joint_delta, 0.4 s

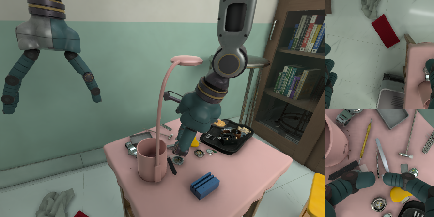R joints -16 77 -26 106 -38 -24 82, 665 -85 39, 31 20 -93, 80 -58 14, 14, tips 0 -24 209, 37 164 207, 0 19 210, -37 164 207. L joints -9 67 -27 72 -6 44 101, 813 289 220, -2 14 -99, 15 -98 -14, 202, tips 0 119 232, 37 -117 235, 0 -117 234, -37 -117 235. Torso joints 68. Camera 225 159 444, 82 -33 -46, -37 -93 1

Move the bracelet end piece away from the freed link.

R642430629443311658550506t500497499i500500500m500504500r500500500 L500499500502500498500500t500500500i500500500r500501500
